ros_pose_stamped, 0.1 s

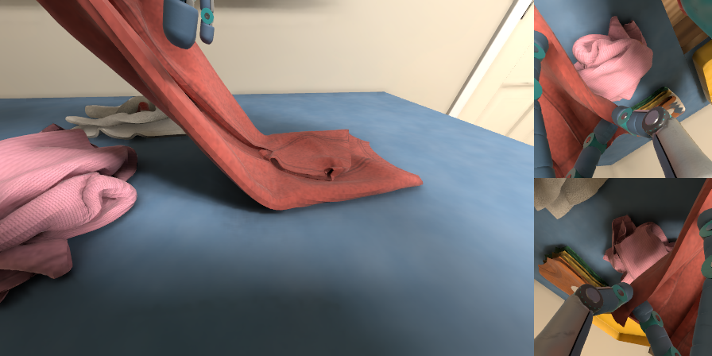R 399 184 195, -17 49 -85, -94 -33 0, 1, tips 0 2 121, 76 0 122, 0 16 121, -75 0 122. L 253 135 194, -18 49 -85, -94 -33 1, 0, tips 0 -3 120, 75 0 121, 0 -16 121, -75 0 122. Base. Head 9 37. Camera 164 13 147, 79 12 -61, 15 -99 0
right_pose: {position: {x: 0.3988, y: 0.1838, z: 0.1951}, orientation: {x: -0.785, y: 0.557, z: 0.222, w: 0.157}}
right_gripper: {position: 0.0010}
right_thumb: {thumb_x: 0.0000, thumb_y: 0.0017, thumb_z: 0.1208}
right_index: {index_x: 0.0756, index_y: 0.0000, index_z: 0.1218}
right_middle: {middle_x: 0.0000, middle_y: 0.0161, middle_z: 0.1210}
right_ring: {ring_x: -0.0750, ring_y: 0.0000, ring_z: 0.1218}
left_pose: {position: {x: 0.2533, y: 0.1346, z: 0.1938}, orientation: {x: -0.784, y: 0.557, z: 0.225, w: 0.156}}
left_gripper: {position: 0.0000}
left_thumb: {thumb_x: 0.0000, thumb_y: -0.0029, thumb_z: 0.1201}
left_index: {index_x: 0.0754, index_y: 0.0000, index_z: 0.1214}
left_middle: {middle_x: 0.0000, middle_y: -0.0156, middle_z: 0.1209}
left_ring: {ring_x: -0.0752, ring_y: 0.0000, ring_z: 0.1220}
base: {forward: 0.0000, left: 0.0000, turn_left: 0.000}
head: {pan: 0.149, tilt: 0.650}

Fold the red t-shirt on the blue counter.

right_pose: {position: {x: 0.4051, y: 0.1649, z: 0.2048}, orientation: {x: -0.790, y: 0.561, z: 0.202, w: 0.142}}
right_gripper: {position: 0.0000}
right_thumb: {thumb_x: 0.0000, thumb_y: 0.0236, thumb_z: 0.1017}
right_index: {index_x: 0.0756, index_y: 0.0000, index_z: 0.1214}
right_middle: {middle_x: 0.0000, middle_y: -0.0176, middle_z: 0.0962}
right_ring: {ring_x: -0.0753, ring_y: 0.0000, ring_z: 0.1219}
left_pose: {position: {x: 0.2598, y: 0.1163, z: 0.2039}, orientation: {x: -0.789, y: 0.561, z: 0.206, w: 0.142}}
left_thumb: {thumb_x: 0.0000, thumb_y: -0.0232, thumb_z: 0.1017}
left_index: {index_x: 0.0755, index_y: 0.0000, index_z: 0.1215}
left_middle: {middle_x: 0.0000, middle_y: 0.0167, middle_z: 0.0968}
left_ring: {ring_x: -0.0749, ring_y: 0.0000, ring_z: 0.1221}
base: {forward: -0.0002, left: 0.0000, turn_left: 0.000}
